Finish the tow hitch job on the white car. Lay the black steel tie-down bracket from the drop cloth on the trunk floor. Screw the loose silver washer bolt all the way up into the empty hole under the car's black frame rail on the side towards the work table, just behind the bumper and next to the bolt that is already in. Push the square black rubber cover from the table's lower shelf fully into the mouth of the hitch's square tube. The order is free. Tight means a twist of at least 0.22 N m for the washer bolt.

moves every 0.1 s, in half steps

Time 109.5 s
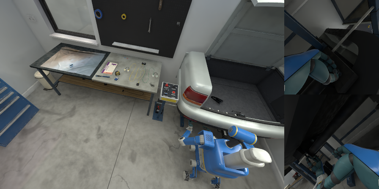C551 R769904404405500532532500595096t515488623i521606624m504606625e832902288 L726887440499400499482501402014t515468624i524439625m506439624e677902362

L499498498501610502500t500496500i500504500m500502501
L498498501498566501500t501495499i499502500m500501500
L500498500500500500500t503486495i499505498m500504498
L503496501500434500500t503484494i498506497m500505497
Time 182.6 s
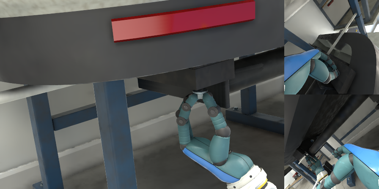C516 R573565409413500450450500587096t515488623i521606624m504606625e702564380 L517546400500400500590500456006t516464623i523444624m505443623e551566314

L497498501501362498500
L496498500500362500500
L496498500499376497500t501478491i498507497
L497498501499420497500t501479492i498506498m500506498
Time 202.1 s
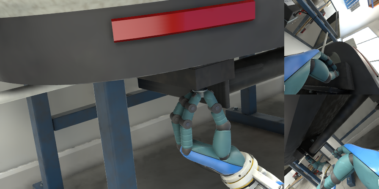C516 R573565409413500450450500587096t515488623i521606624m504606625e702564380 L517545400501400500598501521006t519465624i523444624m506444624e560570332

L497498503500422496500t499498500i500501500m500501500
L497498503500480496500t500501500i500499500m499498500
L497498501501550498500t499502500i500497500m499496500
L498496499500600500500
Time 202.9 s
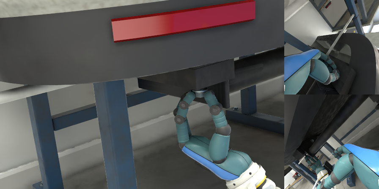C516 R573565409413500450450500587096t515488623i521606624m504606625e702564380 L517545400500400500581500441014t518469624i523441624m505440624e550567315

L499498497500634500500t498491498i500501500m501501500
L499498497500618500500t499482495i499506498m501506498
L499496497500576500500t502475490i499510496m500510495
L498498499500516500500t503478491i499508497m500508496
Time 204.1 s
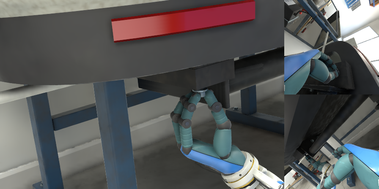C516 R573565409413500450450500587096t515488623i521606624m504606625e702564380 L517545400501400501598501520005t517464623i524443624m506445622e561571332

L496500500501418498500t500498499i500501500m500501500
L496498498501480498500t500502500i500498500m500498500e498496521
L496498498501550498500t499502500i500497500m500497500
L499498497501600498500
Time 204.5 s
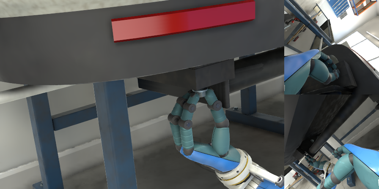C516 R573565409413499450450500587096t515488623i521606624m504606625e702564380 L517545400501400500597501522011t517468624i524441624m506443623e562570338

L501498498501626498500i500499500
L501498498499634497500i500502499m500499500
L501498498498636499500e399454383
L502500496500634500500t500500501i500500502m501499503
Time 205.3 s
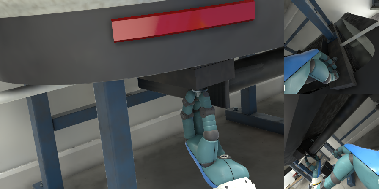C516 R572565409413500450450500587096t515488623i521606624m504606625e702564380 L517545400499400500529500404010t515467624i524441625m506441625e531554306

L502496501500446500500t502477492i498510497m499510496
L501498503499396502500t503475490i498510496m499511495
L501498503500370500500t502477491i498508497m500509496
L497498501500362500500t500479492m500507497
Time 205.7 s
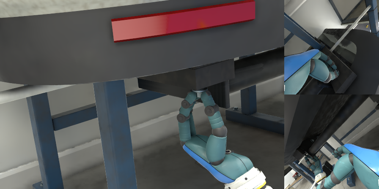C516 R573565408413500450450500587096t515488623i521606624m504606625e702564380 L517545400500400500579500439005t519464624i523443625m506445624e544563310

L497498501498362499500t498482493i499507497m500505498
L496498500499360497500t496485495i499506498m500503499e582532627
L496498500499362497500t496487495i499504498m500502499
L497498501501380498500t495489496i499504499m501501500
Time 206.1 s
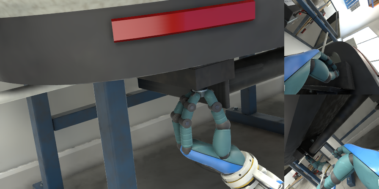C516 R573565409413500450450500587096t515488623i521606624m504606625e702564380 L517545400501400500598501522006t518465624i523443624m506445624e561570332

L497498501501426498500t494490497i500502499m501499500
L497500501501468498500
Lt495491497
Lt497491497
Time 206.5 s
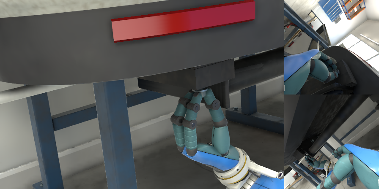C516 R573565409413500450450500587096t515488623i521606624m504606625e702564380 L517545400501400500591501542007t515465624i524442624m506444624e563569342

Lt498492497
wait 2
Lt499488496i498505498m500502499
Lt499486495i498506498m500503499
Lt499488496i499505499
L496500498499496497500t500496499i500502500m500501500
L496500498500500496500t500501500i500499500m500499500
L496500498501538498500t500503500i500497500m500496500
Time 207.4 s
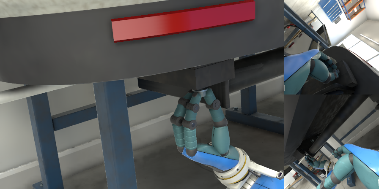C516 R573565409413500450450500587096t515488623i521606624m504606625e702564380 L517545400499400500591499541010t516467624i524441625m507444624e563569342

L499498497501586498500t499502500i500496500
L501498498500622500500m500497500
L503498497501632498500i500499500
L503500499500634500500
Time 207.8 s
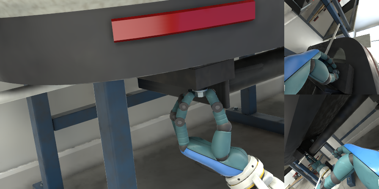C516 R573565409413500450450500587096t515488623i521606624m504606625e702564380 L517545400499400500595499468015t514469624i524438625m507440624e557569323

L502500496500636500500t501498500i500503501m500501502
L501498498502634501500t501494499i499501500m500500501
L501498498500628500500t502485496i499505498m499505498
L500496500500592500500t501496499i500502499m500502499
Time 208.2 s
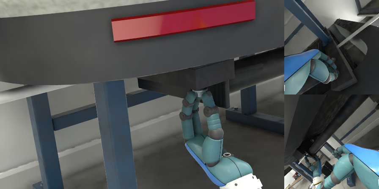C516 R573565409413500450450500587096t515488623i521606624m504606625e702564380 L517545400499400500538500408009t514466624i523442624m506443624e537558307

Lt502488496i499506499m500505498
L497498501500472500500t504479492i498510497m500508496
L497496501500412500500t505475490i498510496m499510495e573554522
L497498501500374500500t505477491
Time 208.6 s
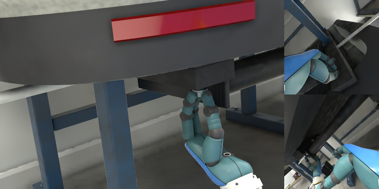C516 R573565409413500450450500587096t515488623i521606624m504606625e702564380 L517545400499400500557499418006t514465624i523443624m506445623e537558307

L497498501500364500500t504478492i499509497m499507498
L496498500498362499500t503480492m500506498
L496498498498360499500t503481493i499508497m500504498
L496498498499360497500t502485495i498506498m500502499
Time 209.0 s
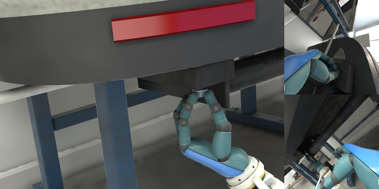C516 R573565409413500450450500587096t515488623i521606624m504606625e702564380 L517545400500400501600500491006t515465624i524443625m506446624e557569323

L496498498501366498500t501489497i499504499m500501500
L498498499501404498500t500496499i500502500
Lt499500500i501499500m500499500
L498496499501524498500t499502500i500497500m500497500
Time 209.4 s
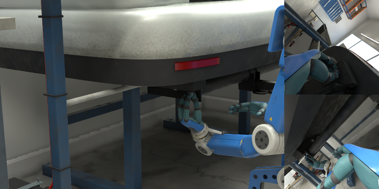C512 R593611670428500430430500572096t515488623i521606624m504606625e726609675 L541591648500400500578500562009t515467625i524442625m506445624e601615602

L500496497501584498500t500503500i500496500m500495500
L502498497501620498500t500502499i500497500e491498368
L504500498501632498500
L503500500501634498500
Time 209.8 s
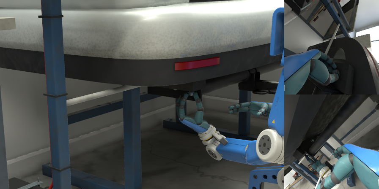C512 R593611670428500430430500572096t515488623i521606624m504606625e726609675 L541590648499400500600499492015t515470624i524439625m506441624e599614583

L503500500502636501500t501495500i500503500m501501501
L503498500502634501500t501496500
L501496498500628500500t500497501m500501501
L498496499500592500500t501497499i499501499m500500499
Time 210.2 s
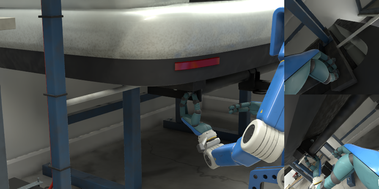C512 R593611670428500430430500572096t515488623i521606624m504606625e726609675 L542591648499400500560499420011t515468624i524442625m506441625e583603562

L498496499t501488496i499504498m499504497
L500496500502472501500t502480492i498508497m499509496
L500496500499414502500t502478491i498509497m499510496
L500498503498376499500m500511496
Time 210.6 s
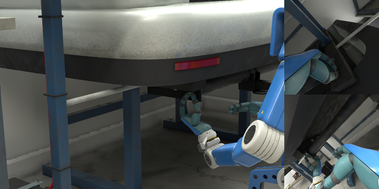C512 R593611670428500430430500572096t515488623i521606624m504606625e726609675 L542590648500400500576500435006t517464623i523444624m506443624e584603563

L499498502498366499500t501479492i499508497
L499498502498362499500
L497498500498362499500t499479492m499508496
L497498500500362497500t498481493i499506498m499507497e533520647
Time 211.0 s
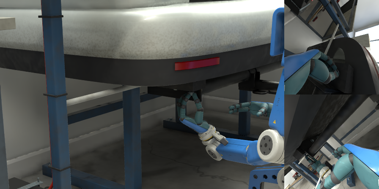C512 R593611670428500430430500572096t515488623i521606624m504606625e726609675 L542590648500400500599500516005t517465624i524445624m506444624e600615583

L499498502500366497500t498485495i499504499m499505498
L499498502500404497500t499494498i499501499m500502499
Lt500501500i500499500m501499500
L497498500501526498500t500503500i500498500m501497500
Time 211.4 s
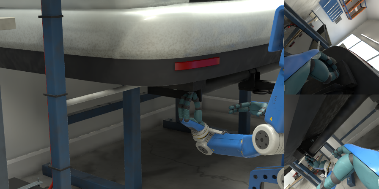C512 R593611670428500430430500572096t515488623i521606624m504606625e726609675 L541590648499400500578500562009t519467624i524444624m507443624e601615602

L497498500503584500500t499503500i500497500m500496500
L500498500503622500500m500497500
L503498500500632500500i500499500
L503498500500634500500
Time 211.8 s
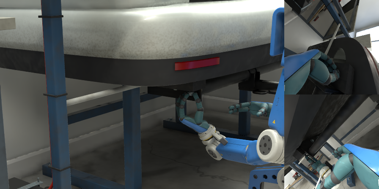C512 R593611670428500430430500572096t515488623i521606624m504606625e726609675 L541590648499400500600499492014t517470624i524441624m507440624e600615583

L504498498500634500500t497500500i500500501m500501501
L501498498502634501500t498495499i500498501m500501500
L501498498502628501500t500486496i499503499m499505498
L500496497500592500500t502478493i498508497m499509496
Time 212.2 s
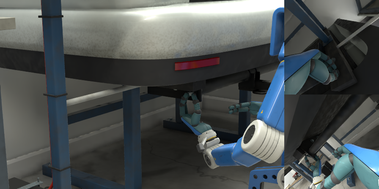C512 R593611670428500430430500572096t515488623i521606624m504606625e726609675 L542590648499400499559500420009t515466623i523442624m506443623e584603563

Lt502477492i498510497m499509496
L499498502500472500500t504478492i499509497
L499496502500414503500i499510496m500508496e565556543
L499496502500376500500
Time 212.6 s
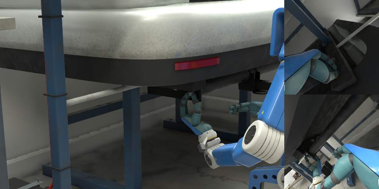C512 R593611670428500430430500572096t515488623i521606624m504606625e726609675 L542590648500400500575500434005t516464623i524443624m506445623e584603562

L496496502498364499500m500507497
L496498499498360499500t501479491i498509497
L496498499498360499500
L496498499500360497500t500480492i498508497m500504498
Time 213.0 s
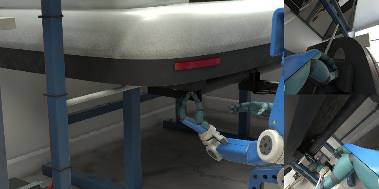C512 R593611670428500430430500572096t515488623i521606624m504606625e726609675 L542590648500400501599501515005t517464623i524443624m506446623e600615583

L496498499501366498500t499482493i498507497
L497498500502404497500t499483494i499506498m500503499
Lt499485494m500502499
L498498499501486496500t498485495i499506498
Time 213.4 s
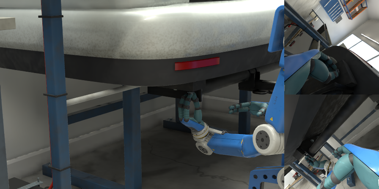C512 R593611670428500430430500572096t515488623i521606624m504606625e726609675 L542590648500400500578500562005t517464623i524442625m506445623e601615603

Lt498487495m500501499
L497498498
hold
Lt498485495m500502500
Lt498482493i498507497m500504499
Lt498481493i498508497
Lt499483494
L497498498500494500500t499493498i500503499m500501499
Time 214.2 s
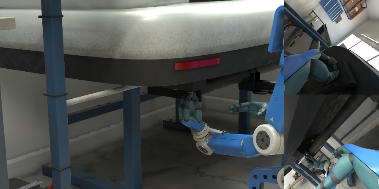C512 R593611670428500430430500572096t515488623i521606624m504606625e726609675 L542590648499400500578500562006t517465623i523443624m506446624e602615603

Lt500501500i500499500m500499500
L498498496500530500500t500503500i500497500m500497500
L500496497501580498500i500496500m500496500e503506412
L502498497501616498500
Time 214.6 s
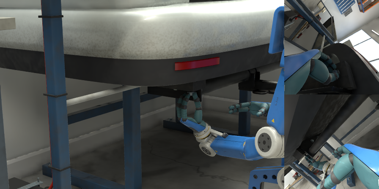C512 R593611670428499430430500572096t515488623i521606624m504606625e726609675 L541590648500400500593500537013t516469624i524439624m506442623e602616597

L503498500501630498500i500499500
L503500500501632498500
L501498498500636500500t499500500i500500501m500500502
L501498498502636501500i500502501
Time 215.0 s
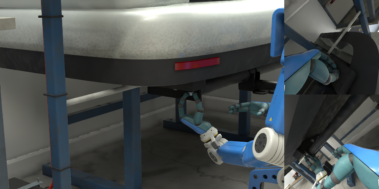C512 R593611670428500430430500572096t515488623i521606624m504606625e726609675 L542590648500400500588500453014t516469624i524439625m506441625e594611571

L501498498500632500500t499501501
L501496498500596500500t500496500i500501500m500501500
L500496497500550500500t501487496i499504498m500505497
L500496500502478501500t502477492i498509496m499510495
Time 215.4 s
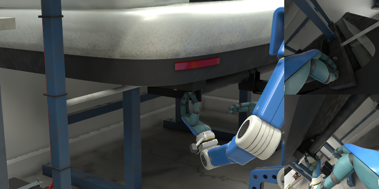C512 R593611670428500430430500572096t515488623i521606624m504606625e726609675 L542590648499400500552500414008t516466624i523442624m506443624e579599560

L500496500500418500500t502476490i498511496m499512495
L500498500500378500500t502477491i499509497
L499498502498366499500
L499498502498364499500m500510495
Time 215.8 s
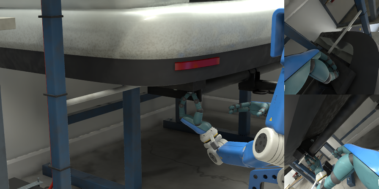C512 R593611670428500430430500572096t515488623i521606624m504606625e726609675 L542590648500400500596500471006t517465624i524444624m505445624e594611571

L497498500498362499500t500479492i498507498m500508496e560540637
L497498500500362497500t499481493i498506498m500506497
L497498500501366498500t498485494i499505498m500505497
L497498500501402498500t499493498i500502499m500502499
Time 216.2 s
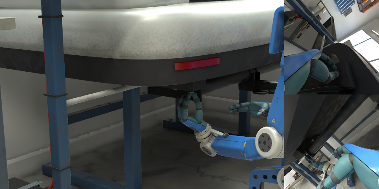C512 R593611670428500430430500572096t515488623i521606624m504606625e726609675 L542590648500400500584500554006t518465624i523443624m506446624e602616597

L498498499501448498500t500501500i501500500m500498501
L498498499501518498500t499503500i500498500m500496501
L500498497500580500500t499503500i500497500m500495501
L501498498502622501500t499502500
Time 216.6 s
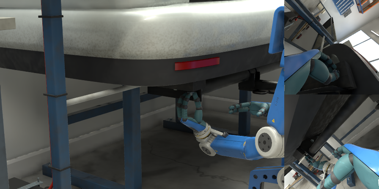C512 R593611670428499430430500572096t515488623i521606624m504606625e726609675 L541590648500400500593500538013t518469624i524440624m506442624e602616597

L501498498502634501500i500499500m500498500
L503498500500636500500e442466357
Re499500492 L503498500500634500500t497497500i500501501m501500501
L503498500500636500500t497496500i500502501
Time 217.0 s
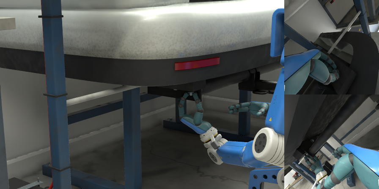C512 R593611670428500430430500572096t515488623i521606624m504606625e726609675 L542590648499400499588500453013t516468624i524440625m506441625e594611571

L501496498500630500500t498496500m501499500
L500496497499598502500t500494498i499502499m500503498
L500496497499550502500t502485495i499506497m499508496
L500496500500478500500t504477491i498509496m499513494
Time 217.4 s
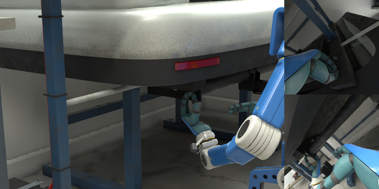C512 R593611670428500430430500572096t515488623i521606624m504606625e726609674 L542590648499400500552499414010t514466624i523443624m506440625e579599560

L500496500500418500500t504479492
L498498499500378500500t504484494i499506498m500511495
L498498499500368500500m500510496
L498498499500364500500t503482494m499511496
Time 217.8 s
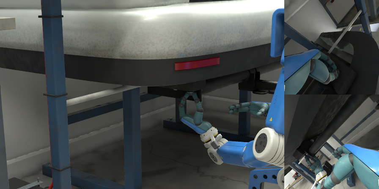C512 R593611670428500430430500572096t515488623i521606624m504606625e726609674 L542590648500400500596500472009t515466624i523443624m507441625e594611571

L497498498500364500500t503480492i499508497m499512494
L497498498500364500500t503477491i498509497m499513494
L498498499500368500500t502480493i498507497m500510495
L501498498501402498500t500491497i499503499m500504498
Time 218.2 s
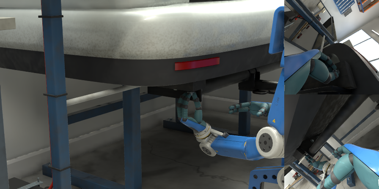C512 R593611670428500430430500572096t515488623i521606624m504606625e726609674 L541590648500400501584500555009t517466624i523443624m506442625e603616597

L501498498t499500500i501499500m500499500
L500498497502522501500t499503500i501497500m500497500e495502476
L498496499502582501500m500495501
L501496498502620501500
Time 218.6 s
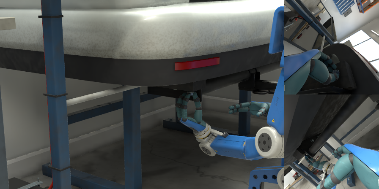C512 R593611670428500430430500572096t515488623i521606624m504606625e726609674 L541590648499400500593499538015t515470624i524440624m506439625e602616597

L503496500502632501500m500498500
L503498500502636501500
L503498500500638500500t500497500i500500501m501503500
L503498500500636500500t500496500i500502501
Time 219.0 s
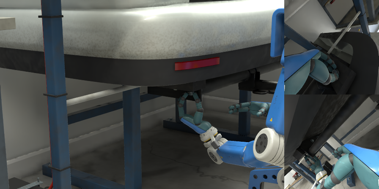C512 R593611670428500430430500572096t515488623i521606624m504606625e726609674 L542590648499400499588500453014t515468624i524440625m506440625e594611572

L503498500499632502500m500503500
L501498498499596502500t500497499i499501499
L498496499499550502500t501487496i499504498m499506497
L500496500500480500500t502479492i498508497m499511495
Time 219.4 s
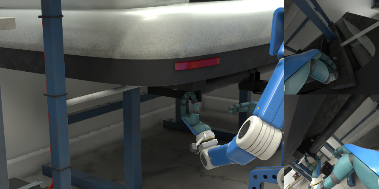C512 R593611670428500430430500572096t515488623i521606624m504606625e726609674 L542590648499400500552499414009t515466623i523443624m506440626e579600560

L502496501500418500500t503478491i499509497m499512494
L502496501500378500500t502482494i499505498m500511495e595574571
L499496502500366500500t501484494m500510495
L499496502500366500500t500482493i499506498m500511495
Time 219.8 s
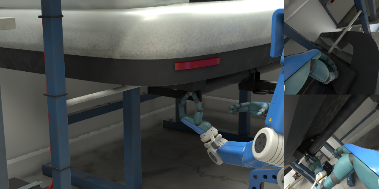C512 R593611670428500430430500572096t515488623i521606624m504606625e726609674 L542590648500400500596500472008t517465623i523444624m506440625e593611571

L497498500500364500500t500479491m500512494
L497498500498364499500t500477491i499507497m500512494
L497498500500366497500
L499498502501404498500t500478491i498506498
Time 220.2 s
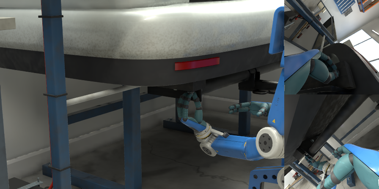C512 R593611670428500430430500572096t515488623i521606624m504606625e726609674 L542590648499400500584500554008t517465624i524445623m507440625e602616596

L499498502501450498500
Lt500479492i499506498
Lt499480493i499506498m499511495
Lt499481493i499505498
Lt499483493
Lt499483494m499510495
Lt499485494i499504498
Lt499484494
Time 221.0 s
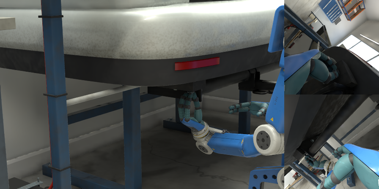C512 R593611670428500430430500572096t515488623i521606624m504606625e726609674 L542590648499400500577499564008t517465624i523444624m506440625e602615603

hold
L497498500499500502500t499492497i499502499m500505498
L497498500499500504500t500501500i500500501m500499500
L497498500499530504500t500502500i500498500m500497500
L497498500500576503500t500503500i500497500m500496500
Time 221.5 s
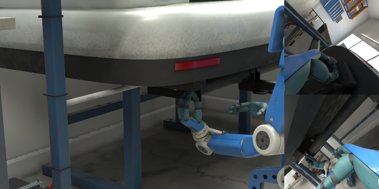C512 R593611670428500430430500572096t515488623i521606624m504606625e726609674 L541590648501400500583500556012t517467624i524442624m506439625e601615603

L500496500499616502500m500497500
L503496500500632500500
L503498500500636500500e446468352
L503498500499634502500t499500500i500498501m500501500
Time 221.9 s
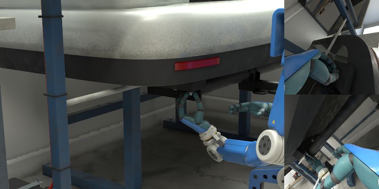C512 R593611670428500430430500572096t515488623i521606624m504606625e726609674 L542590648500400499597501476016t517469624i523440624m506437625e598614579

L501498498499634502500t499498500
L501498498497634500500t500490498i500502499m500505498
L501498498497606500500t501481494i499508497m500509496
L500498497499562502500t502477491i498511496m500511495
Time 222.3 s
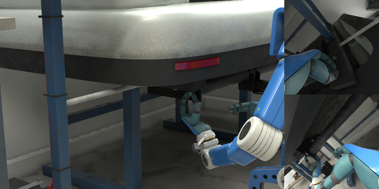C512 R593611670428500430430500572096t515488623i521606624m504606625e726609674 L542590648500400500553500415007t514464623i523442624m506443623e580601561

L497496500500492500500
L499498502502428501500i499509497
L499498502502384501500t505479492
L496498502502366501500
